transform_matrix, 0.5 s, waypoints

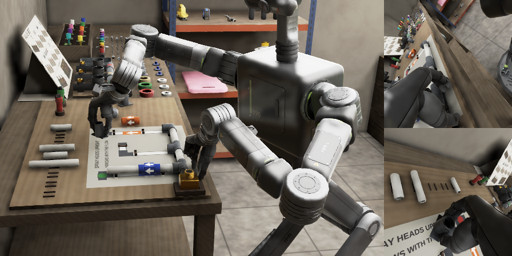R 460 -346 935, 0 0 -100, 29 -96 0, 23, tips 15 27 124, 24 65 125, 7 65 125, -10 42 58, -22 41 53. L 312 -24 894, 19 -8 -98, 43 90 1, 52, tips 14 -13 125, 24 -80 126, 6 -80 125, -10 -40 66, -22 -39 59. Base. Camera 1094 1047 1571, -53 -76 -38, -82 57 2
right matrix: 0.957 0.289 -0.003 0.460 0.289 -0.957 0.002 -0.346 -0.003 -0.002 -1.000 0.935; gripper: 0.023; thumb: 0.015 0.027 0.124; index: 0.024 0.065 0.125; middle: 0.007 0.065 0.125; ring: -0.010 0.042 0.058; little: -0.022 0.041 0.053
left matrix: -0.882 0.431 0.192 0.312 0.423 0.902 -0.083 -0.024 -0.209 0.008 -0.978 0.894; gripper: 0.052; thumb: 0.014 -0.013 0.125; index: 0.024 -0.080 0.126; middle: 0.006 -0.080 0.125; ring: -0.010 -0.040 0.066; little: -0.022 -0.039 0.059
base: 0.000 0.000 0.000

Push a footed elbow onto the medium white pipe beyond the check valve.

right matrix: 0.993 -0.121 0.002 0.516 -0.121 -0.993 -0.002 -0.254 0.003 0.001 -1.000 0.935; gripper: 0.008; thumb: 0.016 0.044 0.120; index: 0.023 0.057 0.123; middle: 0.006 0.057 0.122; ring: -0.010 0.043 0.057; little: -0.022 0.041 0.051
left matrix: -0.881 0.432 0.192 0.312 0.423 0.902 -0.084 -0.023 -0.209 0.007 -0.978 0.894; thumb: 0.015 -0.013 0.125; index: 0.024 -0.081 0.126; ring: -0.010 -0.041 0.065
